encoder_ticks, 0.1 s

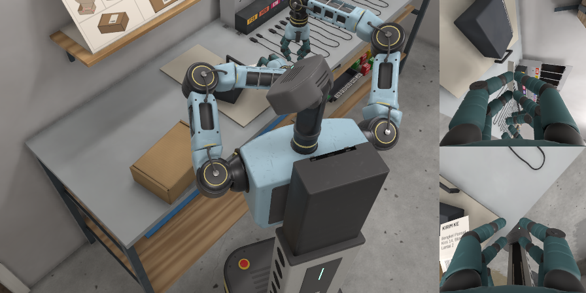R joints 126 31 -118 74 -59 92 -32, 543 -200 164, 0 0 -100, -37 -93 0, 20, tips 18 -18 131, 19 18 131, -19 18 131, -19 -18 131. L joints 114 -2 -100 101 -129 98 110, 507 -73 173, 89 12 -44, 43 6 90, 0, tips 19 8 130, 19 -5 130, -19 -6 130, -19 7 130. Torso joints 541. Base. Camera -525 369 1122, 61 -16 -78, -29 -96 -3
3479,2401,705,2886,1376,3091,1679,20,18,-18,131,19,18,131,-19,18,131,-19,-18,131,3343,2028,910,3200,579,3159,3301,0,19,8,130,19,-5,130,-19,-6,130,-19,7,130,541,0,0,2048

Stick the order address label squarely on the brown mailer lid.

3480,2402,704,2887,1376,3090,1679,20,18,-18,132,19,18,131,-19,18,131,-19,-18,131,3343,2027,910,3199,579,3159,3300,0,19,5,129,19,-1,128,-19,-1,128,-19,2,128,541,-25,7,2129
